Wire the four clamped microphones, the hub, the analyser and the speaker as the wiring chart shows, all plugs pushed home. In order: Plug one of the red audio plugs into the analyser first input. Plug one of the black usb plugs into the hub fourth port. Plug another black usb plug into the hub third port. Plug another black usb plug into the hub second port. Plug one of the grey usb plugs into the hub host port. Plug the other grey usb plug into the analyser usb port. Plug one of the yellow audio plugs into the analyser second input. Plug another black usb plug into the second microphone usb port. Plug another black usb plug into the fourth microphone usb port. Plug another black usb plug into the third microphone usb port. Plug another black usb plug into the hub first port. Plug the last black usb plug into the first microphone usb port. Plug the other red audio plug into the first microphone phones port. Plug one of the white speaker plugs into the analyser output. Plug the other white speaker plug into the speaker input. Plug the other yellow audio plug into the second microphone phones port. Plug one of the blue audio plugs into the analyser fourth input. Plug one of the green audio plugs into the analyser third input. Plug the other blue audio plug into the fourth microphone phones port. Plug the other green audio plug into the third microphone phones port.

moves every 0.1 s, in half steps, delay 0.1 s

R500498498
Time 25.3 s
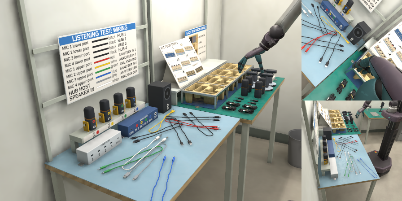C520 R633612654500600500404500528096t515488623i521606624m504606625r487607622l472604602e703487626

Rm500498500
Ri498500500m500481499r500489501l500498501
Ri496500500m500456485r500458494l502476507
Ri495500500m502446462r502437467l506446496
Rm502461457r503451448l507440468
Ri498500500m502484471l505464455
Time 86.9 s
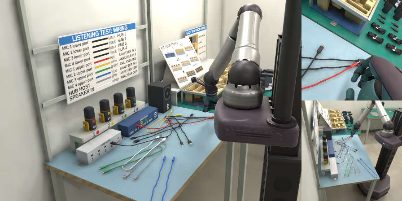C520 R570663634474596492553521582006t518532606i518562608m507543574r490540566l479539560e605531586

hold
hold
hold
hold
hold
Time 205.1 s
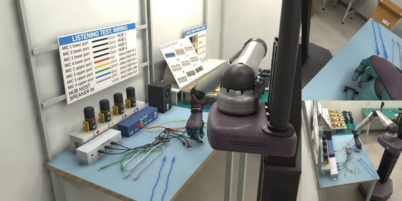C520 R552675579516598493458500409010t518529606i517565608m507543574r490541565l479539559e610566578

R476476509
hold
hold
hold
hold
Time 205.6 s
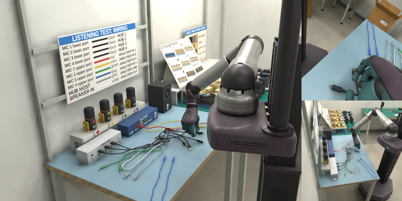C520 R547670581516598493458500409010t518529607i517565608m507543574r490541566l479539559e607564579

hold
hold
R498500500
hold
hold
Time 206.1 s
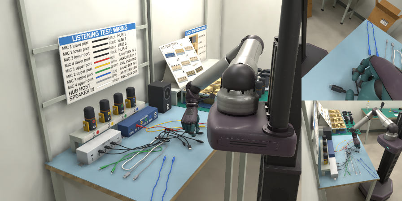C520 R547670581516598493458500409010t518529607i517565608m507543574r490541566l479539559e607564579

R500500498
hold
hold
hold
hold
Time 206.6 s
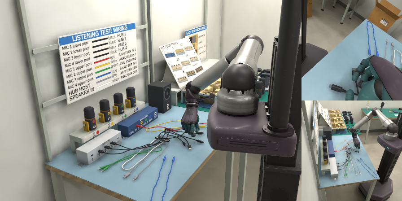C520 R547670581516598493458500409010t518529607i517565608m507543574r490541566l479539559e607564579

hold
hold
hold
hold
hold
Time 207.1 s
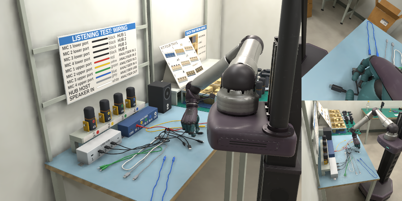C520 R547670581516598493458500409010t518529607i517565608m507543574r490541566l479539559e607564579

hold
hold
hold
hold
hold
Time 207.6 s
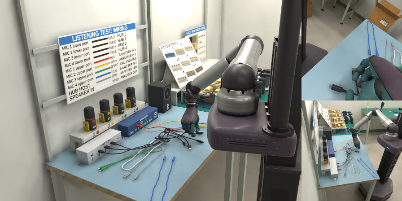C520 R547670581516598493458500409010t518529607i517565608m507543574r490541566l479539559e607564579

hold
hold
hold
hold
hold
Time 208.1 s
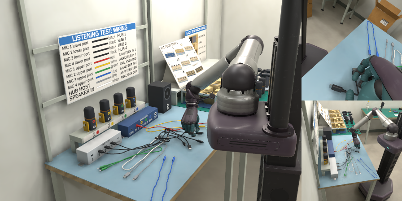C520 R547670581516598493458500409010t518529607i517565608m507543574r490541566l479539559e607564579

hold
hold
hold
hold
hold
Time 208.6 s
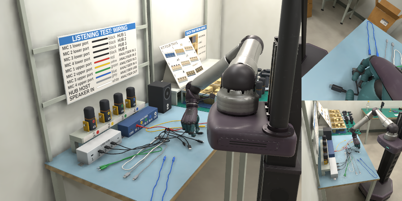C520 R547670581516598493458500409010t518529607i517565608m507543574r490541566l479539559e607564579

hold
hold
hold
hold
hold
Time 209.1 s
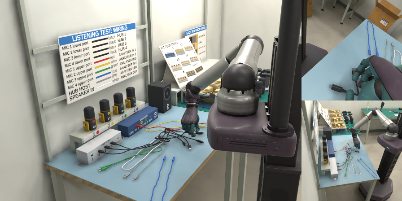C520 R547670581516598493458500409010t518529607i517565608m507543574r490541566l479539559e607564579

hold
hold
hold
hold
hold
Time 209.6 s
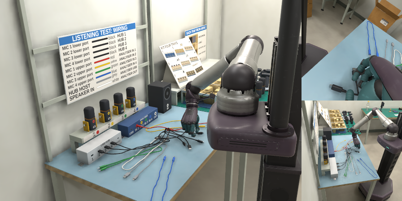C520 R547670581516598493458500409010t518529607i517565608m507543574r490541566l479539559e607564579

hold
hold
hold
hold
hold
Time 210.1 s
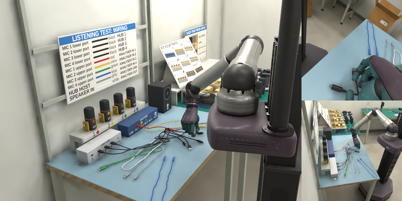C520 R547670581516598493458500409010t518529607i517565608m507543574r490541566l479539559e607564579

hold
hold
hold
hold
hold
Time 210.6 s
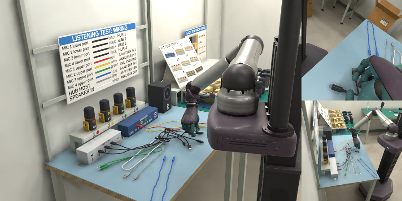C520 R547670581516598493458500409010t518529607i517565608m507543574r490541566l479539559e607564579

hold
hold
hold
hold
hold
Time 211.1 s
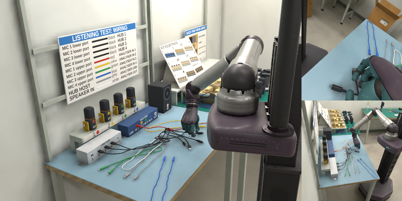C520 R547670581516598493458500409010t518529607i517565608m507543574r490541566l479539559e607564579

hold
R486500487500510500500t500502500i500498500
R471500472500522500500t500502499
R450498453500536500500t500506497i501495498m500501498r500500498l500500498e511500494
R435498440500548500500t500501499i500498499m500501500r500499500l500499500
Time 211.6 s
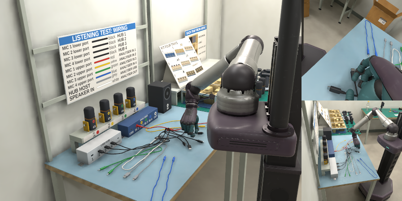C520 R545670580516598492454500411008t518531606i518564608m507543574r490541566l479539559e607564579

R419498426500558502500t500504498i501495498m500500498r500500498l500500499
R409498418500566502500t500498501i500500501m500500501r500500501l500500501
R402500412500572502500t500498502i500502502m500500502
R401500408500574502500r500500502
R401498408500574502500
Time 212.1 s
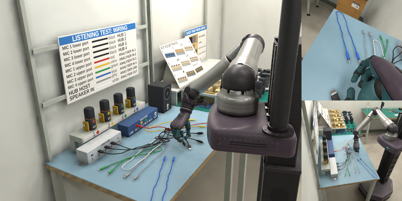C520 R527670564511598486420500440005t518532606i518562608m507544574r490540565l478539559e605561579

R399498406500576502500
R399498406500576502500
R399498406500576502500
R401498406502574502500
R403500408502574500500
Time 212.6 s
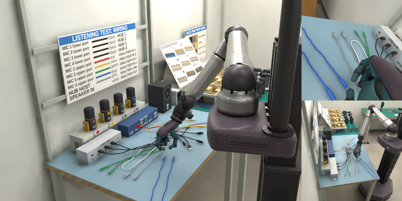C520 R506670545502598482401500488006t518532607i518563608m507544575r490540566l478539559e578550583

R408500414502572500500
R417502419502568498500e310512471
R429502430502558498500
R441502439502550498500
R453500451502538498500
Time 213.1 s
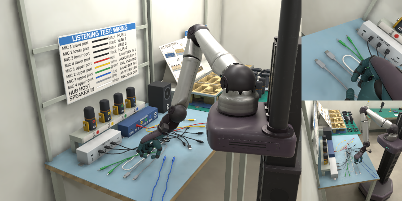C520 R489670530494598482405500530006t518532607i518563608m507544575r490540566l478539559e547550579

R465500462502528500500
R479500475502518500500
hold
hold
hold
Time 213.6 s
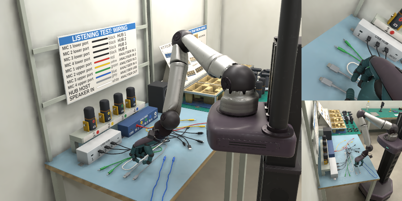C520 R482670523491598485413500548006t518532607i518563608m507544575r490540566l478539559e532554575

hold
R496510489
R492522478
R486536469
R486542467e461558490
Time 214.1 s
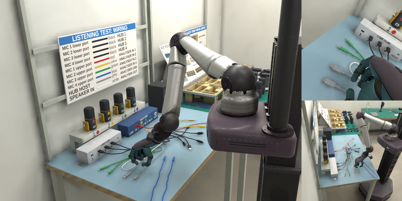C520 R481673520491598485413500549006t518532607i518563608m507544575r490540566l478539559e528558574

R489542473e471556494
R495538483
R500526492
R500516498
hold
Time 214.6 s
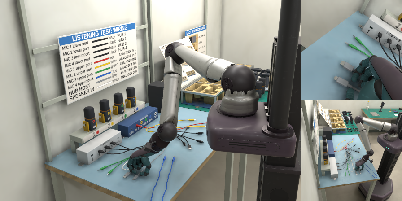C520 R479680517491598485413500549006t518532607i518563608m507544575r490540566l478539559e524566573

hold
hold
Rt500505500i500495500
hold
Ri501495500
Ri501494500
